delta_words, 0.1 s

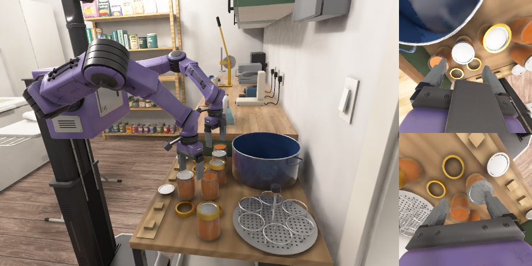R -54 454 766, -1 100 1, -70 -1 72, 86. L 55 424 972, 0 100 0, -70 0 -72, 86. Base. Camera 586, -2 36 93, 100 5 0

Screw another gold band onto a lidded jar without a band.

R right 33 up 2 near 38 ccw 30 L left 35 down 4 away 3 ccw 27 B500500500
